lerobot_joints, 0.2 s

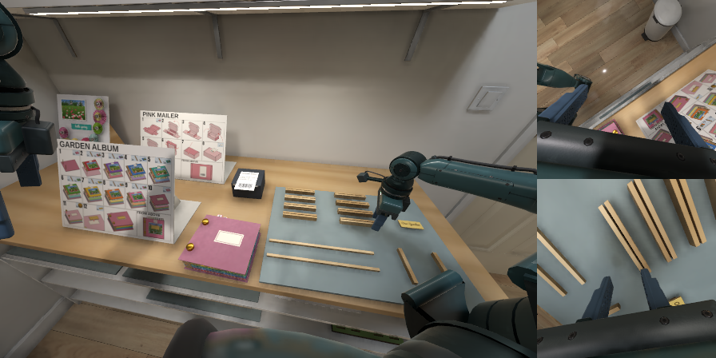R joints 103 92 -117 107 86 -77 -26, 343 -478 64, 0 1 -100, 67 -74 -1, 42. L joints 141 35 -122 101 -59 105 156, 399 238 340, -9 36 -93, 97 24 0, 108. Torso joints 372. Base. Camera 111 -30 514, 75 -27 -61, -34 -94 0
{"right_j1.pos": 103.4, "right_j2.pos": 92.4, "right_j3.pos": -117.0, "right_j4.pos": 107.4, "right_j5.pos": 85.8, "right_j6.pos": -77.2, "right_j7.pos": -26.5, "right_grip.pos": 38, "left_j1.pos": 141.2, "left_j2.pos": 35.0, "left_j3.pos": -122.4, "left_j4.pos": 101.3, "left_j5.pos": -59.0, "left_j6.pos": 105.1, "left_j7.pos": 155.6, "left_grip.pos": 98, "t1.pos": 372.2, "forward.pos": 0.0, "left.pos": 0.0, "turn_left.pos": 0.0}

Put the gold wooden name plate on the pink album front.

{"right_j1.pos": 103.0, "right_j2.pos": 95.4, "right_j3.pos": -115.9, "right_j4.pos": 100.4, "right_j5.pos": 86.3, "right_j6.pos": -77.7, "right_j7.pos": -44.4, "right_grip.pos": 38, "left_j1.pos": 141.3, "left_j2.pos": 34.9, "left_j3.pos": -122.3, "left_j4.pos": 101.1, "left_j5.pos": -58.9, "left_j6.pos": 105.3, "left_j7.pos": 155.5, "left_grip.pos": 98, "t1.pos": 370.8, "forward.pos": 0.0, "left.pos": 0.0, "turn_left.pos": 0.0}
